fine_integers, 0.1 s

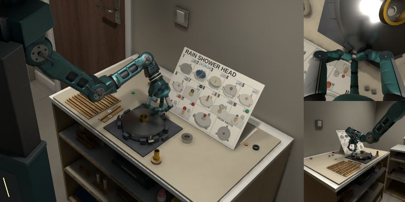R 480 -317 59, 0 -11 -99, 32 94 -10, 12, tips 0 -16 135, 12 7 137, -12 7 137. Base. Camera -820 -784 1171, 74 29 -61, 39 -92 3
48019,-31750,5944,5103,30771,-1689,1201,0,-1558,13548,1186,685,13656,-1182,682,13651,0,0,0

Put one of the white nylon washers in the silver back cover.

48030,-31779,5782,5103,30774,-1685,0,0,-1319,13397,1057,468,13542,-1100,443,13551,-2,0,-4
